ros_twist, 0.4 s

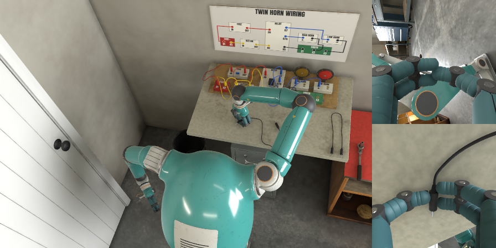R 458 -43 870, 0 0 -100, -56 -83 0, 7, tips 0 -13 128, 12 11 130, -12 11 130. L 23 370 455, -68 -63 -38, 24 29 -92, 0, tips 0 6 129, 12 -3 130, -12 -3 130. Base. Camera -509 -291 2340, 50 29 -82, 29 -94 -16

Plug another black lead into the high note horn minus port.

right_twist: {linear: {x: -0.001, y: 0.000, z: 0.010}, angular: {x: 0.00, y: 0.00, z: 0.00}}
right_gripper: {position: 0.000}
right_thumb: {thumb_x: 0.000, thumb_y: 0.000, thumb_z: 0.000}
right_index: {index_x: 0.000, index_y: 0.000, index_z: 0.000}
right_middle: {middle_x: 0.000, middle_y: 0.000, middle_z: 0.000}
left_twist: {linear: {x: 0.000, y: 0.000, z: 0.000}, angular: {x: 0.00, y: 0.00, z: 0.00}}
left_gripper: {position: 0.000}
left_thumb: {thumb_x: 0.000, thumb_y: 0.000, thumb_z: 0.000}
left_index: {index_x: 0.000, index_y: 0.000, index_z: 0.000}
left_middle: {middle_x: 0.000, middle_y: 0.000, middle_z: 0.000}
cmd_vel: {linear: {x: 0.000, y: 0.000}, angular: {z: 0.000}}
